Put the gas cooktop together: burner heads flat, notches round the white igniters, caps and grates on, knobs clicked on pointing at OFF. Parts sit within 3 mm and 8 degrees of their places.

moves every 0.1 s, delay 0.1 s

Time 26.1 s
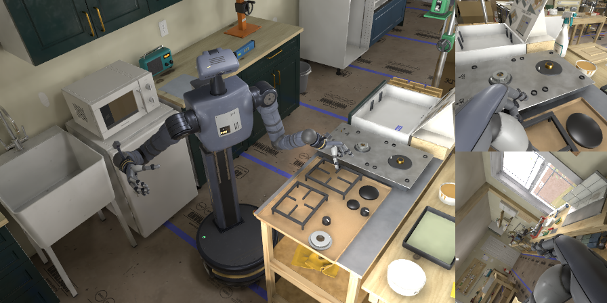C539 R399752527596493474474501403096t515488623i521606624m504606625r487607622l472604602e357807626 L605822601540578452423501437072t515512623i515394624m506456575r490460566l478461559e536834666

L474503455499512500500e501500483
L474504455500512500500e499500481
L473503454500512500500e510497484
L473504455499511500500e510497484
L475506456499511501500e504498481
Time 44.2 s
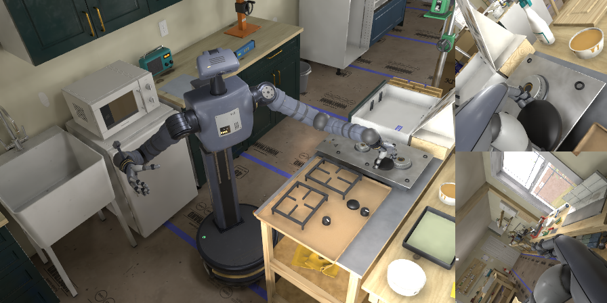C539 R399752527596493474474501403096t515488623i521606624m504606625r487607622l472604602e357807626 L655824600501600500412501453085t515504625i524404626m506404625r490457556l478458551e588797652

L532497536500497500500
L530499534500497499500
L525500529500497499500
L519501522500497500500
L514500516
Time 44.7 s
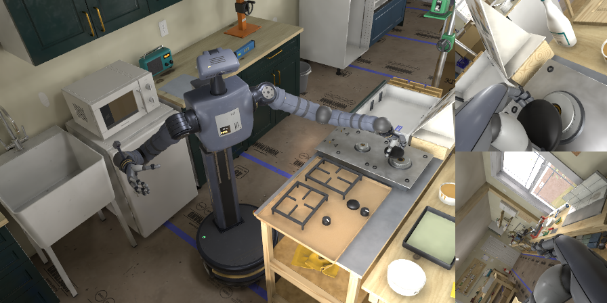C539 R399752528596493474474501403096t515488623i521606624m504606625r487607622l472604602e357807626 L671823618500600500415500447085t515504625i524404626m506404625r490457556l478458551e591792659

L508500509
hold
hold
hold
hold
L502501496
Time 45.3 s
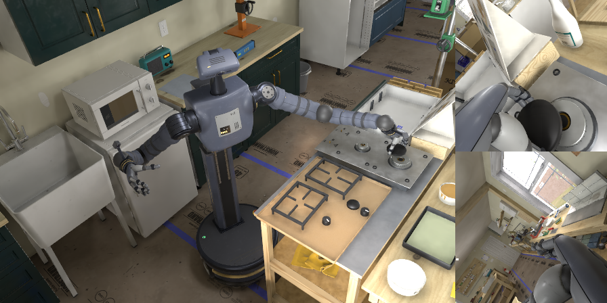C539 R399752527596493474474501403096t515488623i521606624m504606625r487607622l472604602e357807626 L674824621500600500416500446085t515504625i524404626m506404625r490457556l478458551e592790660

L505504491501499500500t499487502i499508501m501508500
L508508485
L510511482
L508513487
L504514493
